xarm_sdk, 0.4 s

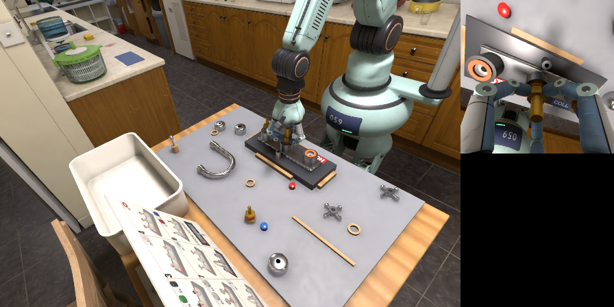R 402 -9 949, 1 0 -100, -11 -99 0, 20, tips 0 -18 132, 15 8 132, -16 9 132. Base. Camera 896 406 1472, -41 -63 -66, -77 62 -12
arm.set_servo_cartesian([402.2, -9.0, 949.3, -179.8, -0.3, -6.3])
arm.set_gripper_position(118)
arm.move_thumb(0.0, -18.1, 131.7)
arm.move_index(14.7, 8.3, 131.9)
arm.move_middle(-16.1, 9.0, 131.6)
base.move(0.0, 0.0, 0.0)

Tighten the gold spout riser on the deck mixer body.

arm.set_servo_cartesian([400.7, -9.3, 950.3, -179.8, -0.3, -23.5])
arm.set_gripper_position(30)
arm.move_thumb(0.0, -5.1, 122.7)
arm.move_index(-3.4, -2.5, 116.9)
arm.move_middle(3.9, -1.0, 116.6)
base.move(-0.1, 0.0, 0.0)
